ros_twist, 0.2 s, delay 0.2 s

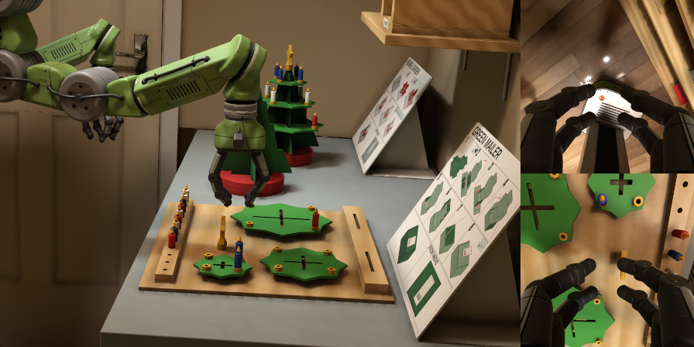R 396 -563 115, 1 -2 -100, -86 52 -2, 23, tips 18 -20 147, 18 19 146, -18 19 147, -18 -20 147. L 439 199 64, -1 0 -100, 35 -94 0, 26, tips 18 21 146, 18 -21 147, -18 -21 147, -18 21 147. Base. Camera -411 -1868 578, 53 81 -26, 84 -53 6

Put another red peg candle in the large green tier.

right_twist: {linear: {x: -0.221, y: 0.009, z: -0.053}, angular: {x: 0.02, y: 0.02, z: 0.40}}
right_gripper: {position: 0.023}
right_thumb: {thumb_x: 0.000, thumb_y: 0.000, thumb_z: 0.000}
right_index: {index_x: 0.000, index_y: 0.000, index_z: 0.000}
right_middle: {middle_x: 0.000, middle_y: 0.000, middle_z: 0.000}
right_ring: {ring_x: 0.000, ring_y: 0.000, ring_z: 0.000}
left_twist: {linear: {x: 0.000, y: 0.000, z: 0.000}, angular: {x: 0.00, y: 0.00, z: 0.00}}
left_gripper: {position: 0.026}
left_thumb: {thumb_x: 0.000, thumb_y: 0.000, thumb_z: 0.000}
left_index: {index_x: 0.000, index_y: 0.000, index_z: 0.000}
left_middle: {middle_x: 0.000, middle_y: 0.000, middle_z: 0.000}
left_ring: {ring_x: 0.000, ring_y: 0.000, ring_z: 0.000}
cmd_vel: {linear: {x: 0.000, y: 0.000}, angular: {z: 0.00}}
